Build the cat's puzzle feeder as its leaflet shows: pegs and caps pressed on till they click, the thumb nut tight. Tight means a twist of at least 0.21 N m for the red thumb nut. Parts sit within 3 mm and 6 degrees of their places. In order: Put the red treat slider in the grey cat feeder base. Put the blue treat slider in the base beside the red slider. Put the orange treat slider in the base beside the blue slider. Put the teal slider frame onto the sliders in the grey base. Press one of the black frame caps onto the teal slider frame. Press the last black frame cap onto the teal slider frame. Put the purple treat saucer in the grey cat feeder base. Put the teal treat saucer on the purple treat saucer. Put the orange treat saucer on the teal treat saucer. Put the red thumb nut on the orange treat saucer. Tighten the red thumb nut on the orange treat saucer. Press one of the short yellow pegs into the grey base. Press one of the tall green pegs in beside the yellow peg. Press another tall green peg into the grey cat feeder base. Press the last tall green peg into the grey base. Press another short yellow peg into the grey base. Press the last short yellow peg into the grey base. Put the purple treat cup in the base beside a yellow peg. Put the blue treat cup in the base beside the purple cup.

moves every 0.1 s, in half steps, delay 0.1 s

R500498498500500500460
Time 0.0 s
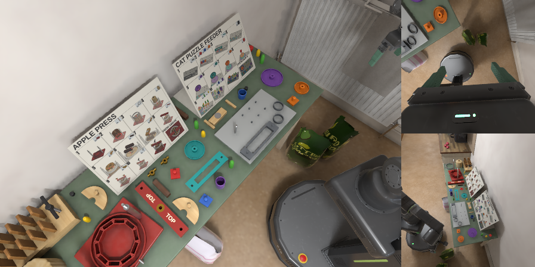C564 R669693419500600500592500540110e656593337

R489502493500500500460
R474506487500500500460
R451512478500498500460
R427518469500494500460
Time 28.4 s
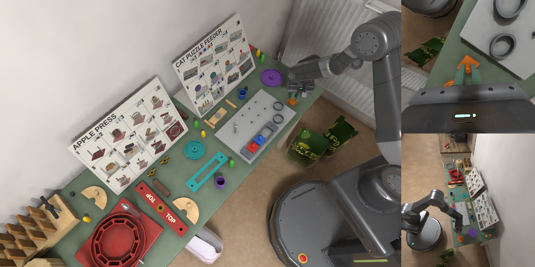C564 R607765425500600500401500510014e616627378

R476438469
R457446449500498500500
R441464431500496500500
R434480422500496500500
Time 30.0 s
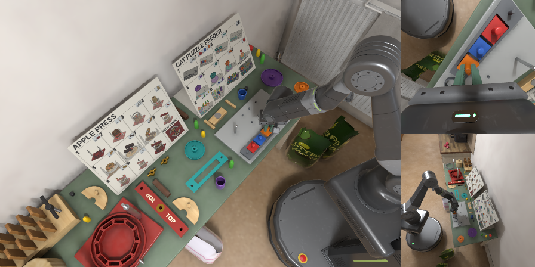C564 R569758380500600499400500503014e595617345

hold
hold
hold
R504498499
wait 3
R502502500
R504504499
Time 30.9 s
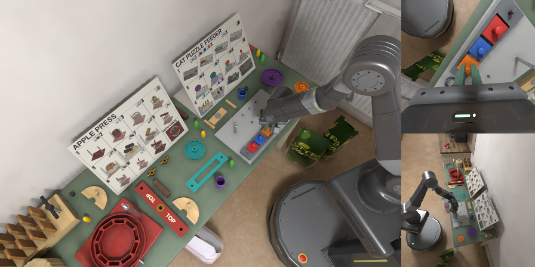C564 R569758380500600499400500503014e595617345

R504506499
R502508500
R502512500
R502514498
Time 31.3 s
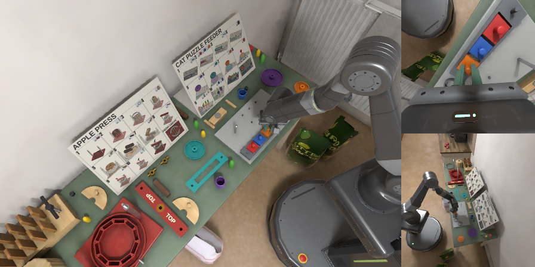C564 R569760380500600499400500503014e594618346

R502512498
R502508500
R502504500
hold
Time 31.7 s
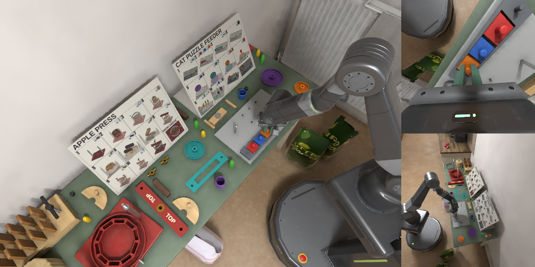C564 R569762380500600499400500503014e593620347

hold
R502500500500500500514
R502500500500500500510
hold
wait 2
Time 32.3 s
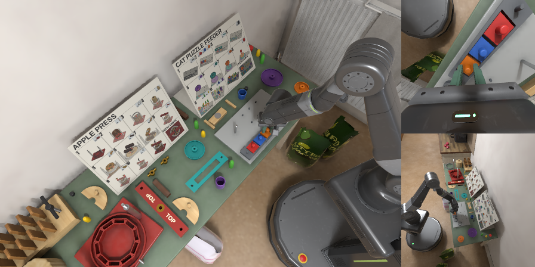C564 R569762380500600499400500503024e592621347

hold
R502488498
R502472498
R498458496
R487448490500502500500
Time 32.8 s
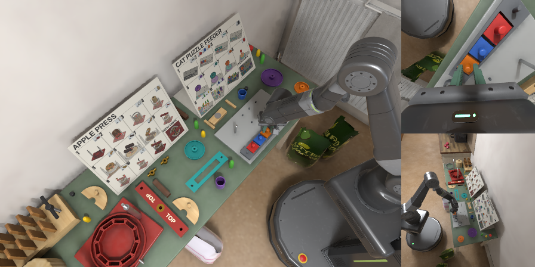C564 R569760380500600499400500503024e594619346

R467452476500508500539
R441466461500518500500
R423482451500526500500
R415492446500528500500
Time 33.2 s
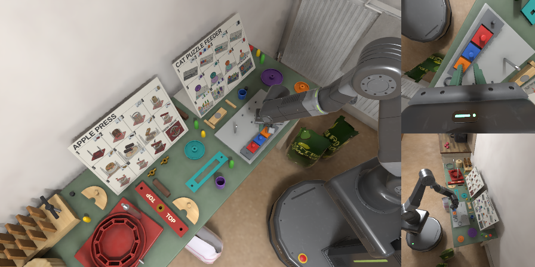C564 R561750375500600500401500510036e596614339

R414496444500530500500
R414498442500532502500
R414498444500532502500
R414496444500530500500
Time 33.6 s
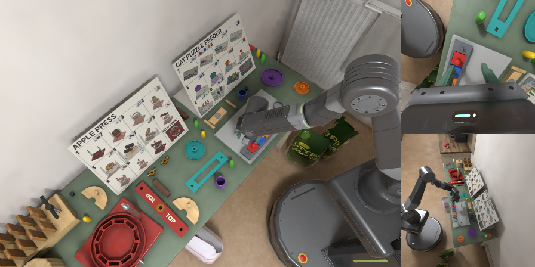C564 R542750363500600500406500533063e588617330

R414496444500530500500
R412498445500532502500
R414498444498532502500
R415498446498530500500
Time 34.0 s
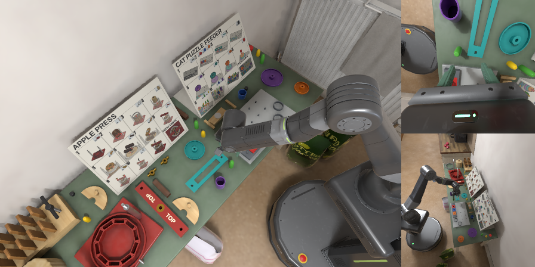C564 R522749351500600501416500555063e580623323

R421502452500526500500
R434512456500518502500
R456518467500510502500
R478522485
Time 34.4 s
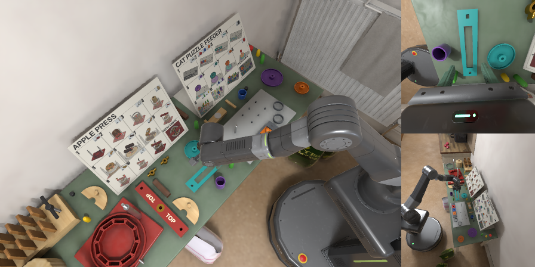C564 R505751340501600500428500570063e571632316

R491518495
R500508498
hold
R502498500
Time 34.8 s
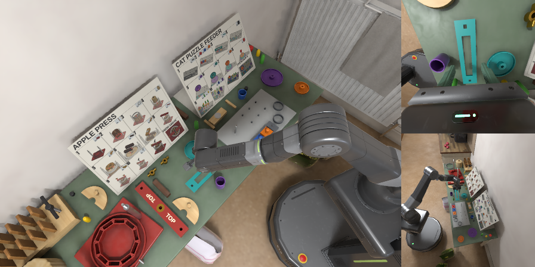C564 R501754338500600500430500571063e569636315

hold
R502504500
R502514500
R502526500500502500500
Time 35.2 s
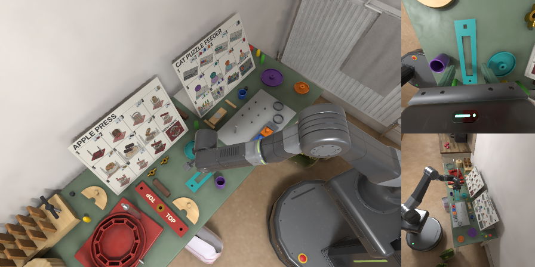C564 R501755338500600500429500571063e568636315

R502538500
R502544500
R502544500
R500536500
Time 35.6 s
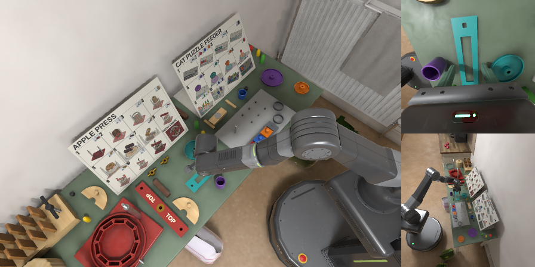C564 R501764338500600500430500571063e565641315

R502528500
R502518500500500502460
R502510500500500502460
R502504500500500500460
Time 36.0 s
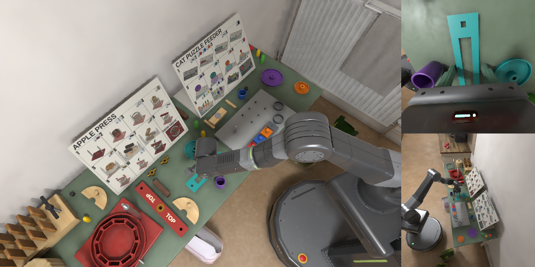C564 R501770338500600500430500571063e563645316

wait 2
R502498500500500500490
R502498500500500500490
R502498500500500500490
hold
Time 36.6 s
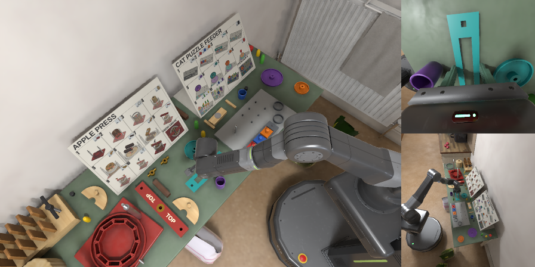C564 R501771338500600500430500571053e562646316

hold
R502480498
R504458499
R519436508500498500500
R537426520500496500500
R559434533500496500500
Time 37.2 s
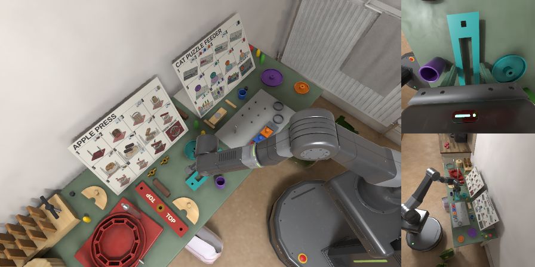C564 R503763338500600500430500571053e566640316

R578450542500496500500
R591468549
R595480552
R595490552
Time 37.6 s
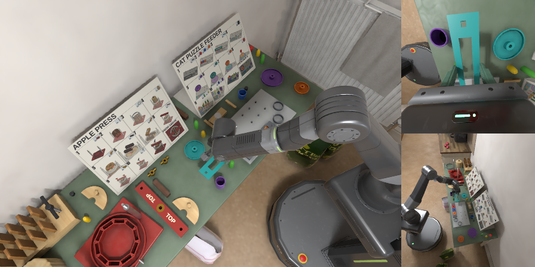C564 R518752347500600500428500569053e577626321

R595494552
R595498552
R595498552
R593500551
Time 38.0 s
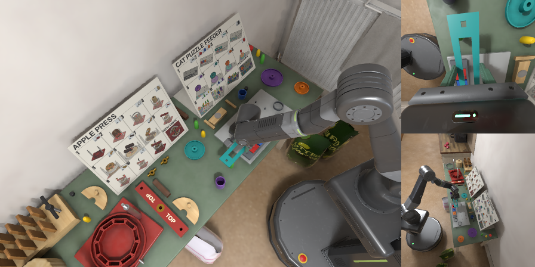C564 R539750359500600500428500569053e587618328

R589506547
R569518538
R548528526
R526532513
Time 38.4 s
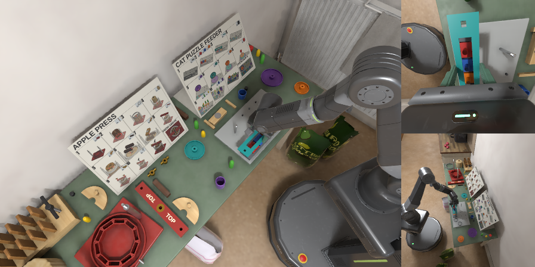C564 R557752370500600500428500569053e593615336

R510528503
R502516498
hold
R502498500
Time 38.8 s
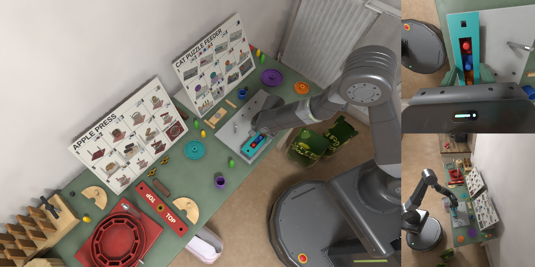C564 R561759371500600500428500569053e590618339

hold
hold
R502500500
R502504500
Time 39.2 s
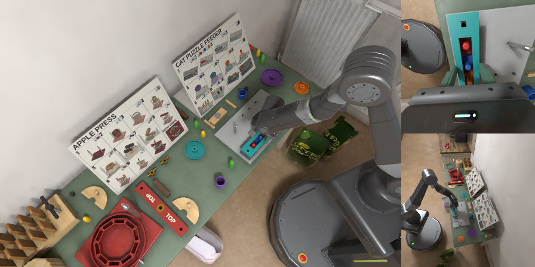C564 R561759371500600500428500569053e590618339

R502506500
R502506498
R504510498
R504514499500500500500
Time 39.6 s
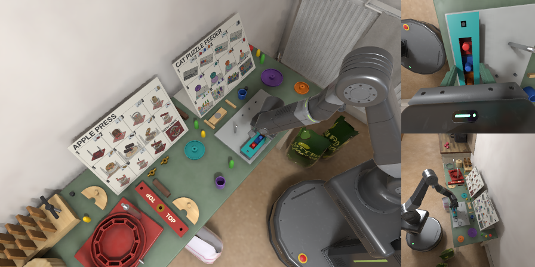C564 R560760371500600500428500569053e590619339

R502514500
R502510500
hold
hold
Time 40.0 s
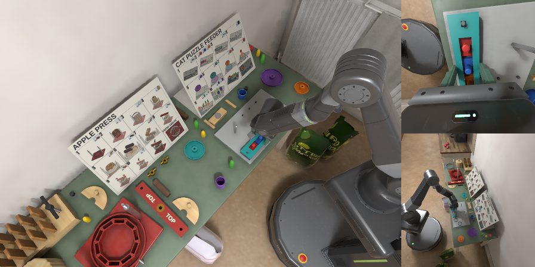C564 R561763371500600500428500569053e588621340

hold
R502500500500500500514
R502500500500500500509
hold
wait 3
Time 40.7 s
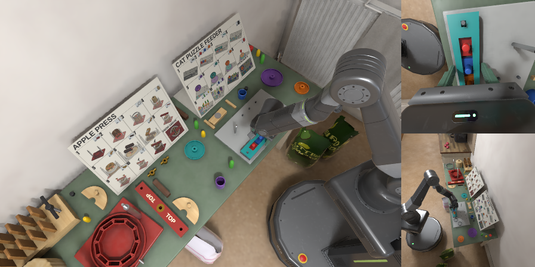C564 R561763371500600500428500569062e587622341

R502490498
R502474498
R502458504
R502448512500502500500
